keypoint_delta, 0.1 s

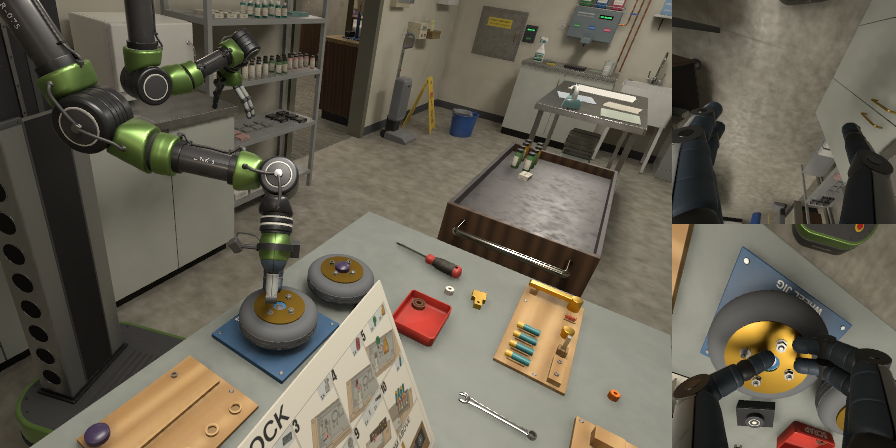R -60 570 669, 0 100 1, -7 -1 100, 17, tips 0 -18 129, 12 17 131, -12 16 130. L -309 454 1500, 7 99 12, -92 1 40, 126, tips 0 75 145, 12 -74 147, -12 -74 147. Base. Camera 648, 6 50 86, 99 -12 0

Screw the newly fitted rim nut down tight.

R498504502518499500484500499t500499500i500500500m500499500 L500500500500500499500500499 B500500500
